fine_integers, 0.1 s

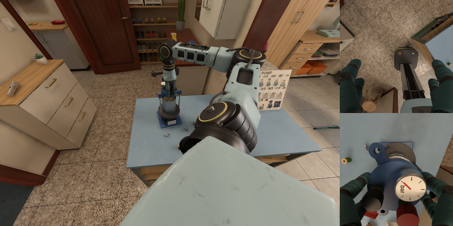R 395 -511 269, 0 0 -100, 75 -66 0, 79, tips 19 -48 132, 19 47 132, -19 47 132, -19 -48 132. L 441 181 560, 0 0 -100, 0 -100 0, 112, tips 19 66 131, 19 -66 131, -19 -66 131, -19 66 131. Base. Head -57 50. Camera 96 -67 696, 35 -54 -77, -83 -55 0
39451,-51133,26914,-28604,-12890,46,7907,1872,-4784,13155,1857,4743,13154,-1857,4746,13195,-1857,-4796,13176,44083,18099,56018,-31402,-2,24,11170,1857,6610,13104,1857,-6608,13104,-1857,-6609,13104,-1857,6614,13101,0,0,0,-9881,8697

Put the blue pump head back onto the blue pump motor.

39389,-51134,25495,-28569,-12957,44,6412,1829,-2024,12949,1857,341,12306,-1857,457,12455,-1857,-541,12443,44064,18138,56014,-31405,-2,28,11170,1857,6610,13104,1857,-6608,13104,-1857,-6609,13104,-1857,6614,13101,3,-12,-3,-9876,8697
